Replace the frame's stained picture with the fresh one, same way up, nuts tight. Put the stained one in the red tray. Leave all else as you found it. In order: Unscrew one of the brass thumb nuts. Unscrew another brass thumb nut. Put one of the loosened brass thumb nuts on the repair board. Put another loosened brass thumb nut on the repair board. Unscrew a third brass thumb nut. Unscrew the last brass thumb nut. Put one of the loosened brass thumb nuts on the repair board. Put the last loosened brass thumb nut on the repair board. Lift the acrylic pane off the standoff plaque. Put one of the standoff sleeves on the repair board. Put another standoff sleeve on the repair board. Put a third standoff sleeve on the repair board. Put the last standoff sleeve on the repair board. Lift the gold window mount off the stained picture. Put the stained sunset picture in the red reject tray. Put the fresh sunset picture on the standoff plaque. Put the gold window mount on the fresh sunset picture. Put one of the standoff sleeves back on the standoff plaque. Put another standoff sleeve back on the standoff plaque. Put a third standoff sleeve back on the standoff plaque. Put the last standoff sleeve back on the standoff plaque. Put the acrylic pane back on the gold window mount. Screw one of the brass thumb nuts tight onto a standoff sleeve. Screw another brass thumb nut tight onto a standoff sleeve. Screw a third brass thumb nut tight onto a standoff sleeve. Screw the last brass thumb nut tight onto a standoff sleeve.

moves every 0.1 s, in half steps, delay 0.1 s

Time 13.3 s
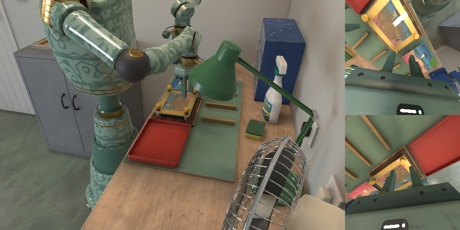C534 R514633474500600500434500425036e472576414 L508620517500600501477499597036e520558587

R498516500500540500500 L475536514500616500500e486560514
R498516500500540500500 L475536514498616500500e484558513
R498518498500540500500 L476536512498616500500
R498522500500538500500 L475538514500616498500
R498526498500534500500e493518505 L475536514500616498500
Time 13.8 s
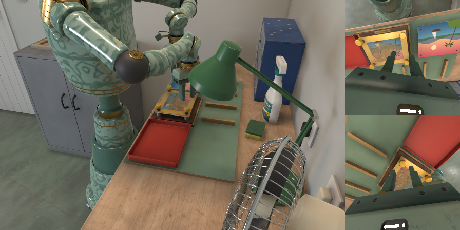C534 R514638474500600500411500454036e471577414 L501630520500600500575500566036e516571591

R498528500500530502500 L475536514500616500500
R500524500500522500500 L476540512498614500500
R498522500500512500500 L476546512498610500500
R498518500 L482552509500582500500
R500512500500502500500 L489550506500550500500
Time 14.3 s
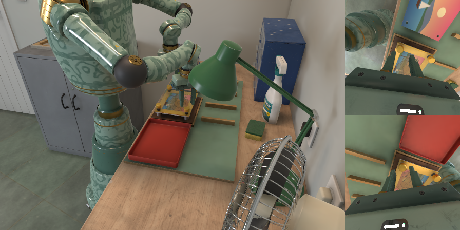C534 R514644473500600500405500470036e470581415 L495640523500600500598500480036e512581594

L493532503500524500500
hold
L500500500
R498500500
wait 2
R500504500500504500500 L496504497500528500500
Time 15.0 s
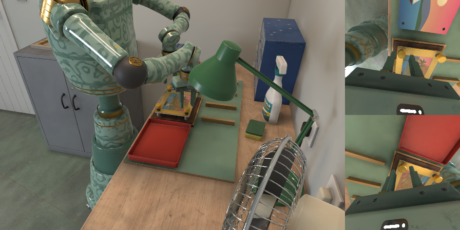C534 R514645473500600500404500470036e470582416 L495646524500600500594500465036e509585595

R500510500500508500500 L495510495500552500500
R500518502500508500500 L495518495500542500500
R500522502 L498522500500520500500e488520502
R500520500 L500518502
R500514500500492498477 L500512500498492500477
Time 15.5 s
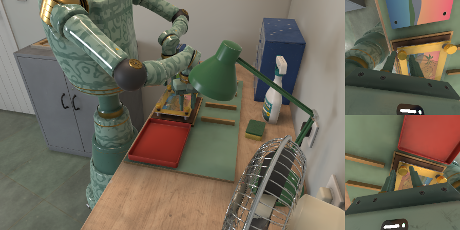C534 R514650474500600500403500475036e469584417 L494650523499600500580501440036e507589594

R500506500500452498500 L500506498498450500500
R500500500500406498500 L500502500500406500500
R500500500500382498500 L500502500500382500500
R500500500502378498500 L500502500500378500500
R500500500502378498500 L500502500502376502500e492510499
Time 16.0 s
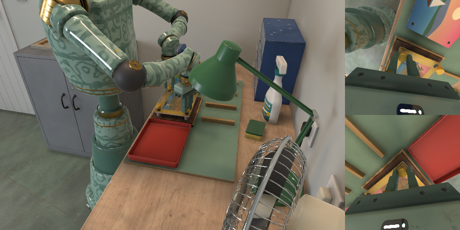C534 R514651474500600500451500413023e469585417 L494651523500600500599500515023e506589595

R500500500502378498500 L500502500500376502500
R500500500502378498500 L500502500500376502500
R500500500502386498500 L500502500500384502500
R500500500502428500500 L500502500500426500500
L500502500500472500500
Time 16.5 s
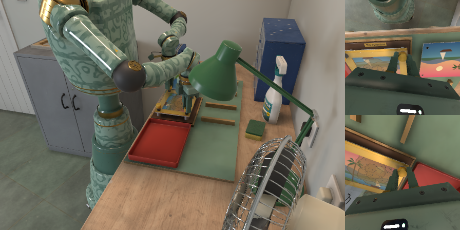C534 R514650474500600500545499411023e469585417 L494651523500600500542500591023e505591595

hold
hold
R500500500502450500500 L500502500500450500500
R498500500502402500500 L498502500500402502500e491510503
R498500500502384498500 L498502500500382502500
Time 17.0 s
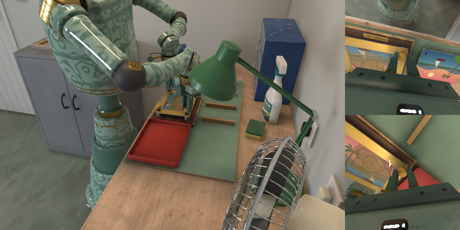C534 R514650474500600499567499425023e469585417 L494651523500600500517500598023e505591595

R498500500502380498500 L498502500500378502500
R498500500502380500500 L498502500500380502500
R498500498500380500500 L498502500500378502500
R498500498502380498500 L498502500500378502500e492510501
R498500498502380498500 L498502500500378502500
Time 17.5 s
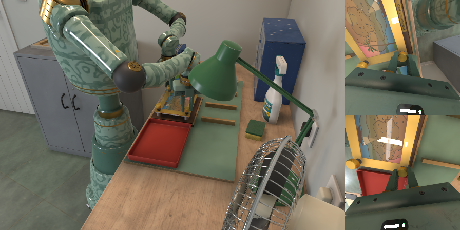C534 R514650474500600500593500536023e468586417 L494651523500600500414500550023e504593595

R498500498500380498500 L498502500500380502500
R498500498500380498500 L498502500500378502500
R500500498502380498500 L498502500500378502500e494508499
R500500498502380498500 L498502498500378502500
R500500498502380498500 L498502498500378502500
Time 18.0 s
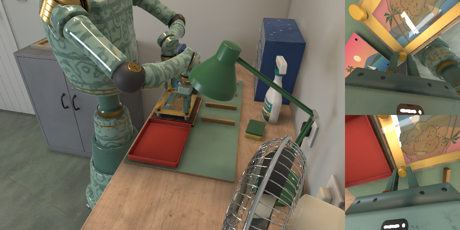C534 R514650474500600500520500598023e468586418 L494651523501600500411501455023e503594595

R500500498502380498500 L498502498499378504500
R500500498502380498500 L498502498497378504500e491510505
R500500498502380498500 L500502498498380502500
R500500498502380498500 L500502498498380502500
R500500498502388500500 L500502498498386502500
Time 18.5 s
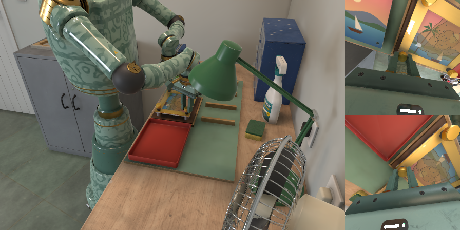C534 R514650474500600500421500561023e468587418 L494651523500600500500500400023e502595595

R500500498500430500500 L500502498500428500500
R500500498500474500500 L500502498500472500500
hold
hold
R500500498500550500510 L500502498500548500510e494504501
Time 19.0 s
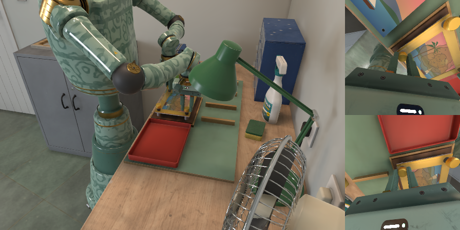C534 R514650474500600500403500523023e468587418 L494651523500600500542500409023e502595595

R500500498500600502509 L500502498500598500500
R500500498500620502500e498504502 L498502498498620500500
R500500500498620502500 L498500500498620500500
R498500502498622502500 L498498502500622498500
R498498502498622502500 L498498502500622498500
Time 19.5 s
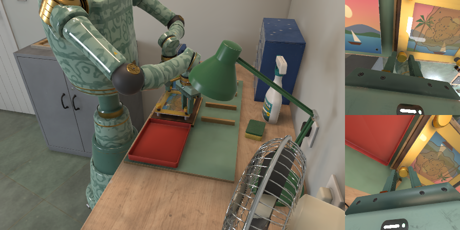C534 R514651473500600500459500591032e467587418 L494651523500600500455500411033e502595595

R498498500498620500500 L498498500500620500500
R498498500498620500500 L498500500500620500500e500500500
R498500500500622502500 L500500500500622498500
R498500500500620502500 L500500502500620498500
R500500500498620502500 L500498502500620500500
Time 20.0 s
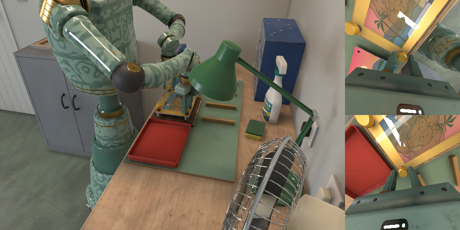C534 R514651473500600500573500569032e468586417 L494651523500600500401500514033e503593595

R500498502498620502500e500502502 L500498502500620500500
R500498502498622502500 L500500502500622498500
R498500502500622502500 L498500500500622498500
R500500502500620502500 L498500500500620500500e500500500
R500500500498620502500 L500500500500620500500
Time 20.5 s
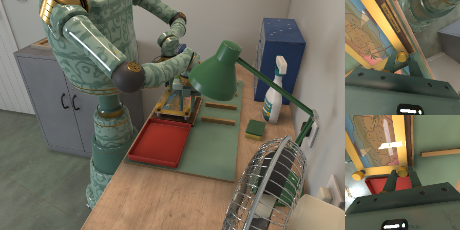C534 R514651474500600500594500465032e468586417 L493651523500600500469500595033e504592595

R500500500498622502500 L502500502498622500500
R500498502498620502500 L502498502498620500500
R500498502498620502500e500502500 L500498500500620498500
R500500500498620500500 L498500498500620498500
R498500500500622500500 L500500498500622500500
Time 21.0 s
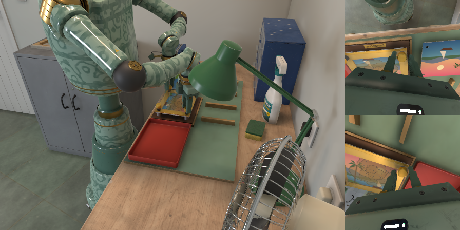C534 R514650474500600500520500402032e469585418 L494651523500600500564500577033e505591595

R500498500500622502500 L500498500500622500500e500498502
R500500500500620502500 L500498500498620500500
R500500500498604502481 L500500500498604500480
R500498500500522500500 L500500500500520500500
R500498500502432498500 L500500502500432500500
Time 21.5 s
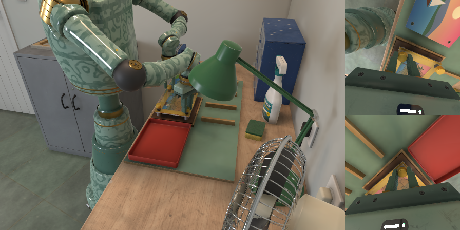C534 R514651474500600500429500429024e469585417 L494651523500600500599500489024e506590595

R500498500502388498500 L500500502500388500500
R500498500500378498500 L500500502502380500500e494508501
R498498500502378498500 L498500502502378500500
R498498500502380498500 L498500502500380502500
R498498500502380498500 L498500502500380502500
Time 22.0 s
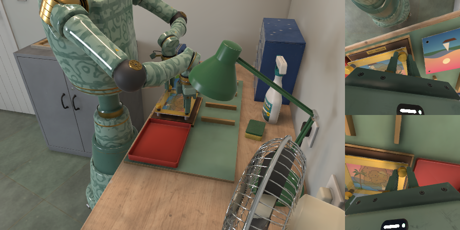C534 R514651474500600499534499406024e469585418 L494651523500600500552500586024e505591595

R498498500502380498500 L498500502500380502500
R498498500502378498500 L498500502500378502500e494510501
R498498500502378498500 L498500502500378502500
R498498500502380500500 L496500499500380502500
R498498498502380500500 L496500499500380502500
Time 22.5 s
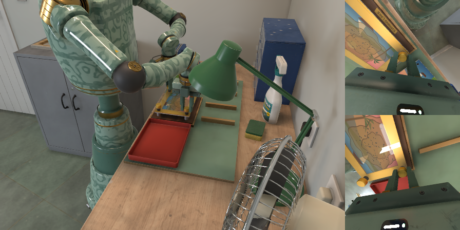C534 R514651474500600500599500490024e468586417 L494651523500600500446500584024e504592595

R498498498502380500500 L496500499500378502500
R498498498502378498500 L496500499500378502500e492508501
R498498498502378498500 L496500499500378502500
R500498498502378498500 L498500498500380502500
R500498498500378498500 L498500498500380502500
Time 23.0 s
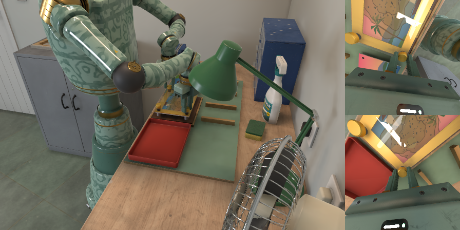C534 R514650474500600500562500579024e468586417 L494651523501600500400501498024e503593595

R500498498503380496500 L498500498500378502500e494508501
R500498498502380498500 L498500498498378502500
R500498498502380498500 L498500498498380502500
R500498498502380498500 L500500498498380502500
R500498498502378498500 L500500498498380502500
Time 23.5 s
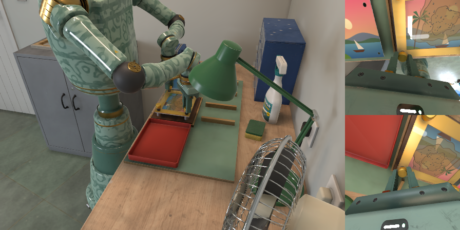C534 R514650474500600499446501584024e468586418 L494651523501600501468501405024e502594595

R500498498504380499500e494510499 L500500498498380502500e493508505
R502498498504388499500 L500500498498386502500
R502498498502430500500 L500500498498428500500
R502498498500474500500
L500500500498496500500
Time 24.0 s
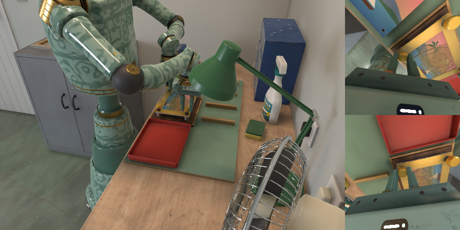C534 R514650474500600500403500524024e467588418 L494651523500600501542501409024e502595595

R500498498500500500500
hold
R500498498500508500510 L500500500498508500510
R500498498500550502508 L500500498498550500508
R500498498500596502500 L500500498498594500500
R500498498498620502500 L500498500500618498500e500500500
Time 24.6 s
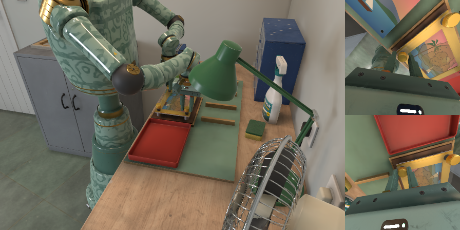C534 R514650474500600500407500536024e467588418 L494651523500600500529500404032e502595595

R500498498498624502500 L498498500500620498500
R498500500500622502500 L498500500500620500500
R498500500500622502500 L498500500500622500500
R498498500498622502500 L498498500500622498500
R500498500498620502500e500502502 L498498500500622498500
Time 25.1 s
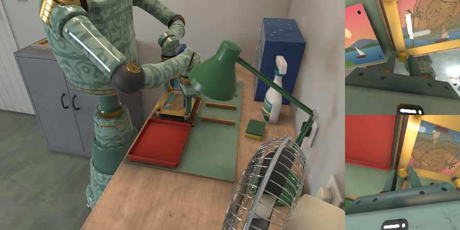C534 R514650473500600500492500600032e468587417 L494651523500600500428500431032e503594595

R500500502498620502500 L500500502500620500500
R498500502498620502500 L500500502500620500500e500500502
R498498500498620500500 L500500502500620500500
R498498500498622500500 L498500502500620500500
R500500500500620502500 L500498500500620498500
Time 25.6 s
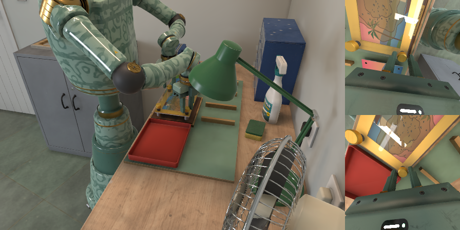C534 R514650473500600500591500541032e468586417 L494651523500600500411500545032e504593595

R500500502500620502500 L500498500498620498500
R500500502498620502500 L500500500498620500500
R498498502498620502500e500502502 L500500502500622500500e500498502
R498498502500622502500 L500500502500622498500
R500500500500622502500 L500498500500622498500
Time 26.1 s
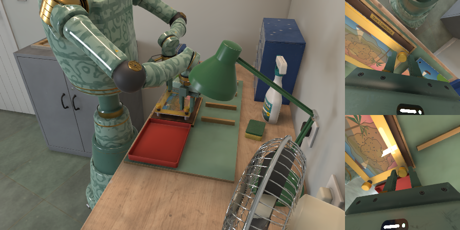C534 R514650474500600500584500445032e468586417 L494651523500600500490500600032e505592595

R500500500498620502500 L500498500500620498500
R500500502498620502500 L500500500500620500500
R500500502498620500500 L500500500500620500500e500500500
R500498500498622500500 L500498500500620500500
R500498498500620502500 L500498500498620500500
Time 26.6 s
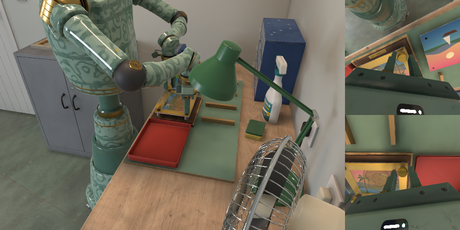C534 R514650474500600500487500401032e469585417 L494651523500600500586500552032e506590595

R500498500500604502481e498504500 L500500498498606500481
R500500500500522500500 L500500500500522500500
R500500502502432498500 L500500500500432500500
R498500502502388498500 L500500500500388500500
R498500502502380498500 L500500500500378500500e494508501
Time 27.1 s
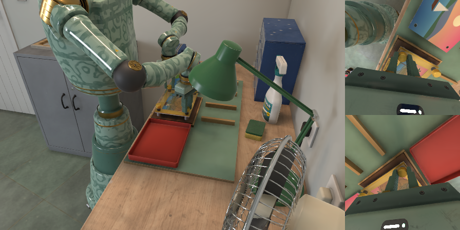C534 R514650474500600500448500414024e469585417 L494651523500600500599500513023e506590595

R498500502502378498500 L500500500500378500500
R498500502502378498500 L500500500500378502500
R498500500502380498500 L498500502500380502500
R496500499502380498500 L498500502500380502500e493508503
R496500499502380500500 L498500502500380502500
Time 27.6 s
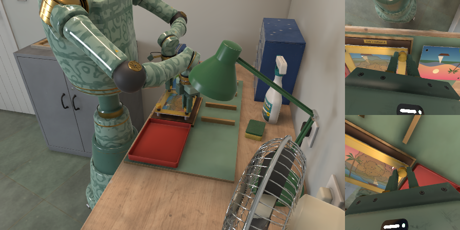C534 R514650474500600499554499416024e469586418 L494651523500600500531500595023e505591595

R496500499502378500500 L498500500500378502500
R498500498502378500500 L498500500500378502500
R498500498502380500500 L498500500500380502500e494508501
R498500498502380500500 L498500500500380502500
R498500498502378500500 L498500500500378502500
